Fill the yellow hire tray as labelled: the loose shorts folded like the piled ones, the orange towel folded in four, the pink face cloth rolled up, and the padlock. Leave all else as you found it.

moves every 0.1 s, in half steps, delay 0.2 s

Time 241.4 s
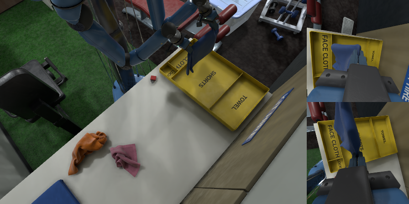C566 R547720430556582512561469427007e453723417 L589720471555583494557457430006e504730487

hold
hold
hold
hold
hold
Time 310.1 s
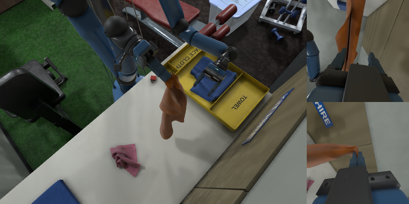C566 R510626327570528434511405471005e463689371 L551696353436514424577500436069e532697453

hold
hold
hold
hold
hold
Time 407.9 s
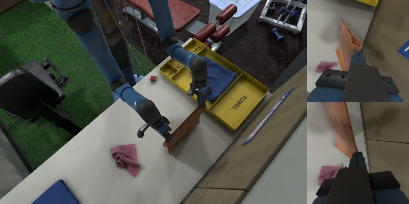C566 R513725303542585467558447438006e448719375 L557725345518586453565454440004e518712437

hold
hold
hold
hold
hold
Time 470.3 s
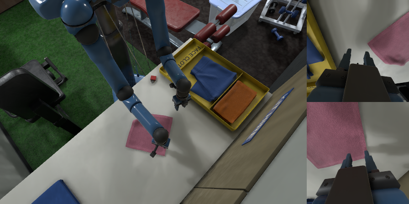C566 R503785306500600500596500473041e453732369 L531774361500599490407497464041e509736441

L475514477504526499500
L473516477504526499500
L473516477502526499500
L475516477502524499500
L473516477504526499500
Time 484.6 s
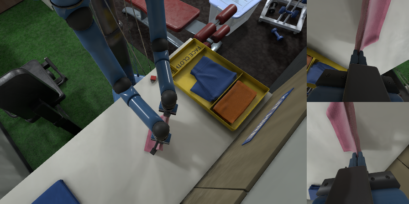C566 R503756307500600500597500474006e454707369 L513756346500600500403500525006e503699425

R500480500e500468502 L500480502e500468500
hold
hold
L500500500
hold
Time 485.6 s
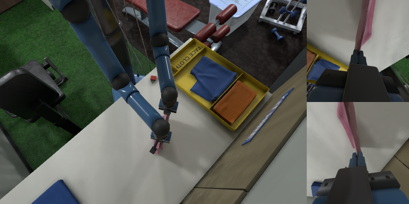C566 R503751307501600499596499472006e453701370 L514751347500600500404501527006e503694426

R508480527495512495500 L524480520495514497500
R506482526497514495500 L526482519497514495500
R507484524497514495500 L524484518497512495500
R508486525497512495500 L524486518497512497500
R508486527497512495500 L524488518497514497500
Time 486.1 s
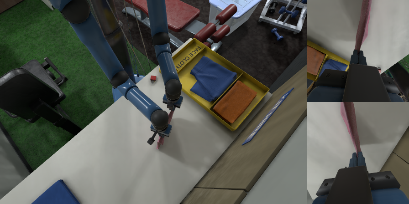C566 R505746315506600494591492460006e451705376 L522746352504600495409506540006e505699433

R508488527497514495500 L526488519497514495500
R508490527497514495500 L526490521497512495500
R509492529497512495495 L526490519497512495500
R511492529497512495500 L524492520497512495500
R511494529499512496500 L524494518497512495500
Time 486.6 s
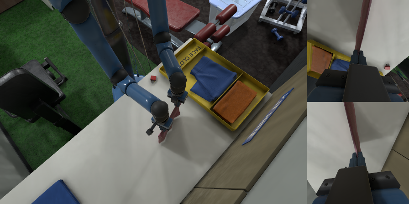C566 R508743323509599490585487449006e449709382 L529743357507599491415511551006e507703438

R512494528499512496500 L526496519497512495500
R512496528499512496500 L526494519497512497500
R511496529499512496500 L526494521497512497500
R513494532499512496500 L528496521497512495500
R513494532499512496500 L528496521497512495500
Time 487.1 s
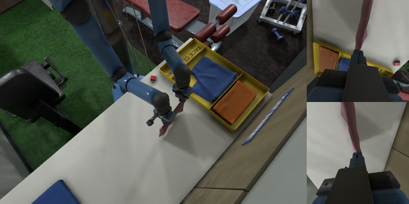C566 R511742330512599488579483441004e448711387 L535742362509599487421515559006e508706443

R513496532499512496500 L528496521499512496500
R515498532499512496500 L526496521499512496500
R515498530499512496500 L526498521497512495500
R515498530501512496500 L526498521497510495500
R510498519 L516498512499506496500
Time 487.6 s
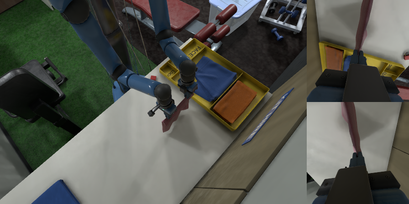C566 R515741339514598485570479432004e447713392 L544741369512598483429520568006e510709449

L505498503500502498500
L500500500
R499500498500502500500
hold
hold
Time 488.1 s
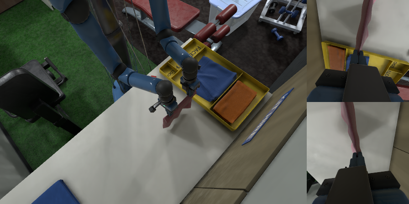C566 R516741341514598485569479430004e447713393 L545741369512598483431521569005e510709450

hold
hold
hold
hold
hold
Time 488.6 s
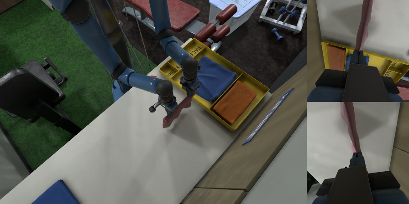C566 R516741341514598485569479430004e447713393 L545741370512598483431521569005e510709450

hold
hold
hold
hold
hold
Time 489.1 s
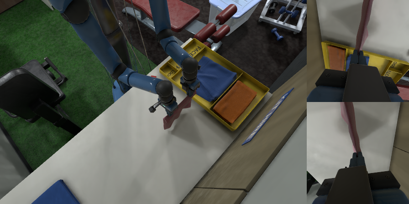C566 R516741341514598485569479430004e447713393 L545741369512598483431521569005e510709450

hold
hold
hold
hold
hold
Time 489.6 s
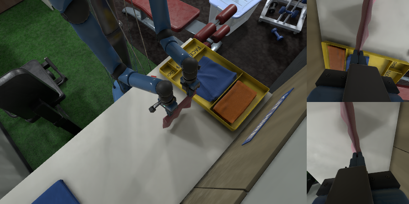C566 R516741341514598485569479430004e447713393 L545741369512598483431521569005e510709450

hold
hold
hold
hold
hold
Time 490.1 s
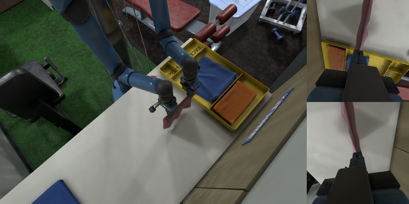C566 R516741341514598485569479430004e447713393 L545741369512598483431521569005e510709450

hold
hold
hold
hold
hold
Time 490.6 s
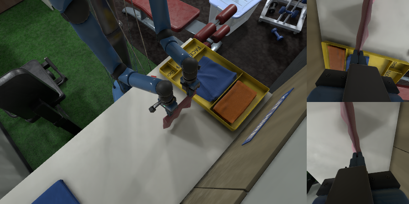C566 R516741341514598485569479430004e447713393 L545741369512598483431521569005e510709450

hold
R495508505 L495508505
R491516510502500500500 L489516510501502502500
R488520514501500502500 L487520513
R486520515501500502500 L487520513501500502500
R484520517503502503500 L486520515503500503500
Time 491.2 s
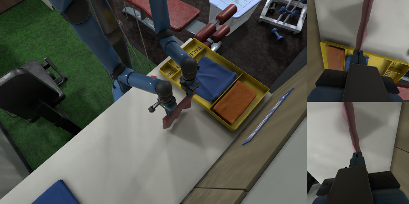C566 R515744342514598486569481430004e445714394 L543744371511598484431520570005e509711452

R484520517 L484520517
R481520518501500502500 L481520518501500502500
R480520522503500503500 L479518520501500502500
R477520525 L475520525503500503500
R475520527 L475520527
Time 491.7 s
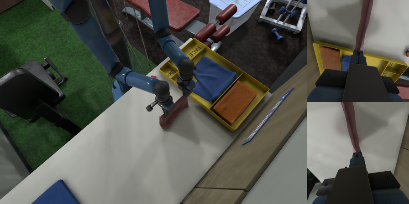C566 R510749347511599488569483430004e441716398 L539749375509599485431517570005e507713457

R473520526503500503500 L473520528501500502500
R471522528 L473522528503500503500
R471524528503500503500 L473524528503500503500
R473526528503502503500 L471526528503500503500
R472528530503502503500 L471528528503500503500
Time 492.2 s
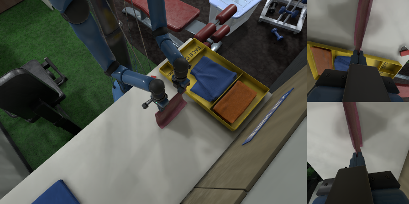C566 R502756355509599491570487430004e433718404 L531756383507599488430513570005e503716464

R470532530503500503500 L472532530503500503500
R470536530505500505500 L470536532503500503500
R470538530 L468538529503500505500
R470540530503500503500 L470540530503500505500
R470540530505500505500 L472540530505500505500
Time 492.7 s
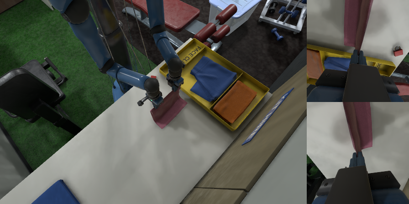C566 R495764362506600493570491429004e425720409 L524764391504600491430509571005e499718473

R470538530507500506500 L473538528505500505500
R473536526505500505500 L473536526505500505500
R475534525505500505500 L475534525505500505500
R475530525507500506500 L477532525507500506500
R478528523507500506500 L478528523507500506500
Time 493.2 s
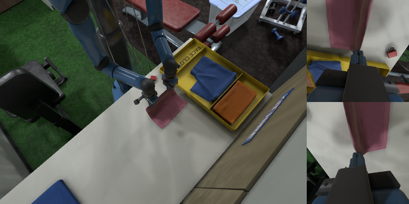C566 R487775371502600498570497429004e418720414 L516776399499600496430502571005e497719479

R478528522506500508500 L478528522507500506500
R478528522508500508500 L478528522506500508500
R481526520510502509500 L479526520508500508500
R481524520510502509500 L481524520508500508500
R481524518508500508500 L481522518508500508500
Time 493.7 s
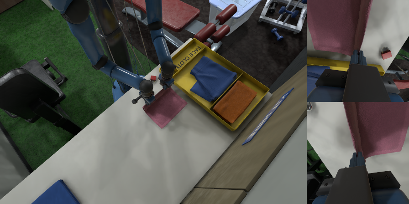C566 R481783377495600505570507429004e416720415 L510783405493600503430493571005e496720481

R482522516508500510500 L484522517508500510500
R486518515508500510500 L486518515508500510500
R491512510507500506500 L491510510
L497504503
L500500500502500500500
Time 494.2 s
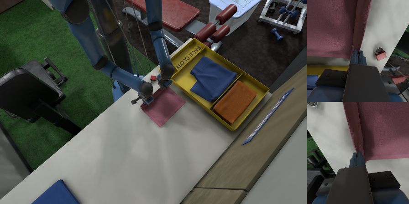C566 R477789381488599512569517430004e416720415 L506789409485598509431483570005e496720481

hold
hold
hold
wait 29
R502500499510500511500 L500500498510500511500
R503500497522500522500 L503500497520500519500
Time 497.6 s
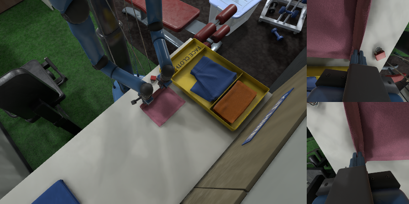C566 R477789381488598512569517430004e416720415 L506789409485598510431482570005e497720480

R506500493525500525500 L506500493523500522500
R508500494523500522500 L508500492522500522500
R508498494520500519500 L508500494520500519500
R505498495518500519500 L505498495518500519500
R503498497517500516500 L503496495515500516500
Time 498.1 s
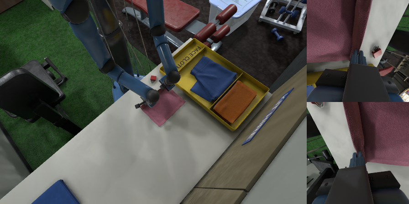C566 R478789380471591530564542435004e431719405 L507789408469591527436459565005e502716465

R505498495513500513500 L505498495513500513500
R506498493510500511500 L508500494512500511500
R506500491508500508500 L508500492508500508500
R508500492507500506500 L506500491505500505500
R508500492505500505500 L508502492505500503500
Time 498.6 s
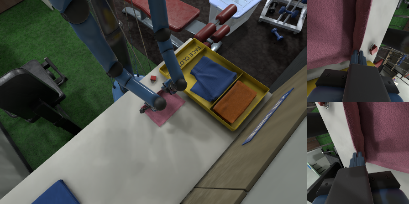C566 R480789378459581541557558442004e442715397 L509789406456581539443442558005e508711453

R508504492505500505500 L508504492505500503500
R508506492 L508504492503500503500
R508506492503500503500 L508506492501500502500
R508504494 L508506492
R505502497
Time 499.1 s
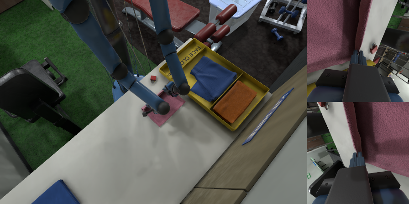C566 R482790376456578544555562444004e449712392 L511790404454578542445438555005e512706444

hold
hold
hold
L500500500
R500500498
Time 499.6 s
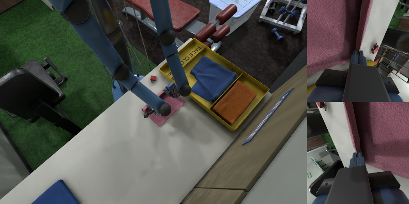C566 R483790375456578545555563445004e450711391 L511790403454578542445438555005e513705443

R503504497 L505504497
R506506493498500500500 L505506495
R506508493 L506506493499500498500
R505506495499500498500 L506506493497500497500
R503504497497500497500 L503504497
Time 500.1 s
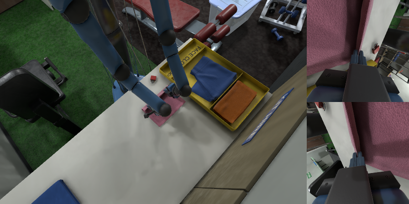C566 R484792374456578544555562444004e451710390 L513792402454579542444438556005e514703441

R500502498497500497510 L502502499499500498503
R500500500499500498505
R500500500499500498510 L500500500499500498508
L500500500497500497500
R500500502498500500515 L500500500497500497513
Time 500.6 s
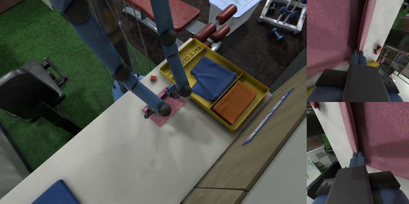C566 R484792373458580542556559443004e450711391 L513792402455580540444440557005e514704441

R502498500497500497500 L500500500497500497500
R502500499495500495506 L502502499495500495505
R503502497492500492500 L502502499492500492500
R503502497490500489505 L503502497490500491505
R503502497488500489500 L503502497488500489500
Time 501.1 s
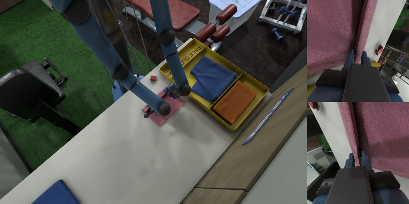C566 R485793373462584539559554440025e447713393 L514793401460584536441446560024e511707446

R505502495488500489504 L505502495489500487504
R505502495488500489500 L505502495489500487500
R503502495487500487504 L503502495486500488504
R503500497487500487500 L503502497486500488500
R505500497487500487503 L505500497487500487504
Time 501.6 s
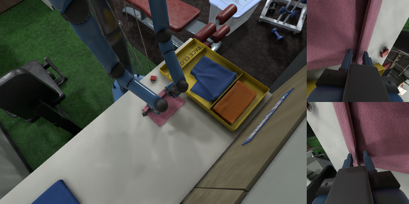C566 R486793371470591530564542435038e440716398 L515793400468591527436458564037e507712455

R505500497485500486500 L505500495485500486500
R503502497485500486504 L503500497485500486503
R503502497485500486500 L503500497485500486500
R505500495487500487500 L503502497487500487500
R503500497489500487500 L503502497489500487500
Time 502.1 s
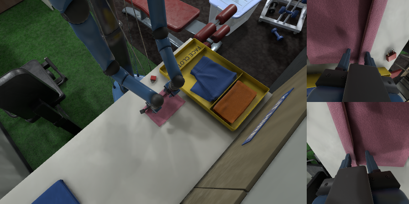C566 R487794370483597517568524431045e432719404 L516793399480597514432476569044e503716465

R503500497489500487503 L505500497489500487504
R503498497488500489500 L503498497488500489500
R502498499488500489500 L503498497488500489500
R502498499490500489500 L502498499490500489500
R502498499490500491500 L502496499490500491500
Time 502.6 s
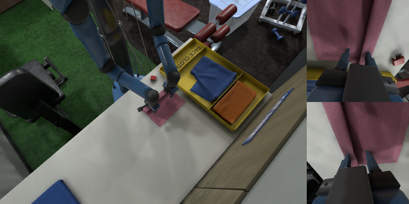C566 R488793369496600504570506429048e425720409 L517794398493600502430494571048e500718472

R500498498
R500498500499500498503
hold
hold
hold
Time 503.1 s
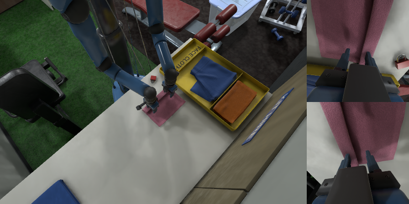C566 R488793369500600500570500429051e422720411 L517793398497600497430500571048e499719475

hold
hold
R500492500 L498492501500500498500
R500484502498500500496 L498484501499500498500
R498482501 L498482501
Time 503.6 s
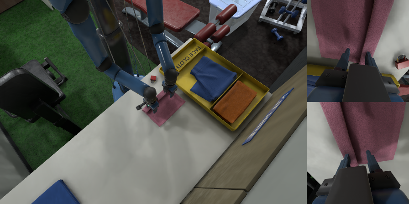C566 R488792369500600500570500429051e422720411 L517792398498600497430500571048e498719475

R497484503499500498495 L497484503499500498497
R497488503497500497500 L497488503497500497500
R495494503497500497500 L497492503497500497496
R493496504497500495500 L494498507497500495500
R489498510495500495497 L491500510495500495500
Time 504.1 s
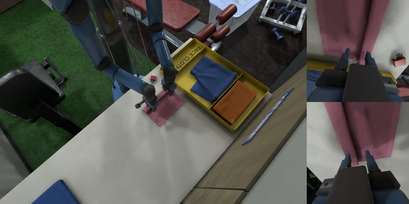C566 R488789370502600497570497429046e419720413 L516789398500600495430503571044e497719478

R486500515493500494500 L487500513493500494500
R483502519492500492500 L482500516492500492500
R483502519492500492500 L481502518492500492500
R483502519492500492500 L483502519492500492496
R487502513493500494500 L488500514493500494500
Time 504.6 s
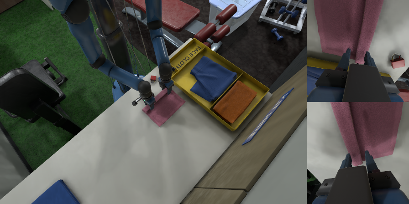C566 R484789374509599491570488429043e410720418 L513789402506599489430512570044e495720487

R490502508495500495497 L490502508495500497500
R495504503 L495504505
R498506501 L500508502
R502510500 L500512500
R502514500 L500514500500500498500
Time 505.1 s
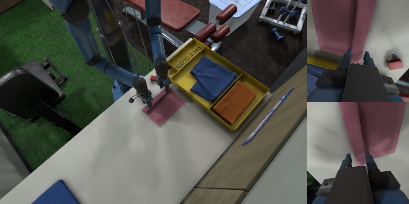C566 R482790376512598487569482430040e405719421 L511790404510598485431518570040e494720491

R500518500 L500516500
R498518500 L500518500498500500500
R498520501498500500500 L500522502
R500522502 L500522502
L500514502
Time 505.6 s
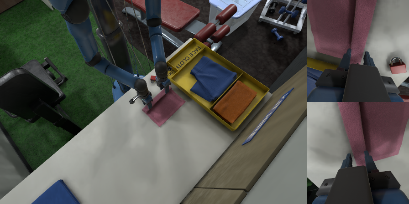C566 R482795376513598487569482430040e406719420 L511795404511598484431519570041e494720491

R500504500
hold
hold
R500494500 L500494500
R500486500 L500488500
R500486500499500498500 L498486500499500498500
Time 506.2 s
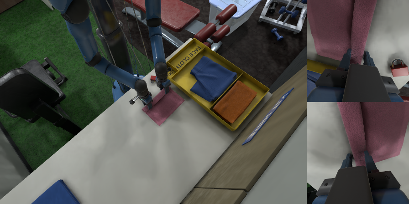C566 R482796376513598486569481430040e406719420 L510796405511598485431518570040e494720491

R498490501 L498488501
R497494503 L497494503498500500500
R497498503499498498500 L497500503498500500500
R497504503 L498504501499500498497
R498506501 L498504501499500498508
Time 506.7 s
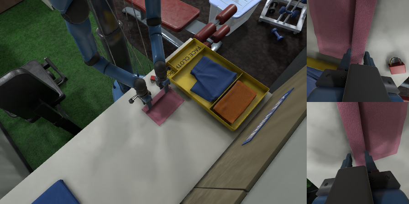C566 R481794376514598485569480430040e404719421 L510794405512598483431520570040e494720493

R500506500 L500506500500500500500
R500506500 L500506500
R500508500501500502500 L500508500501500502500
R500508500503500505496 L500508500503500503497
R500508500503502503500 L500506500503500503497
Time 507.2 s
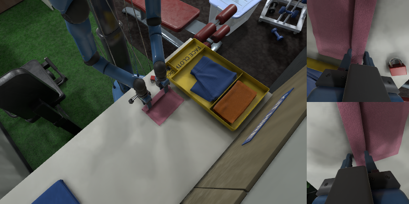C566 R481796377514598486569480431040e404719421 L510796405511598484431520570038e494720492

R500506500503502503493 L500506500503500503494
R500504500502500500500
R500504498500500500496 L502502499500500500494
R503502497498500500500 L503502497498500500500
R503502497498500500497 L503502497497500497497
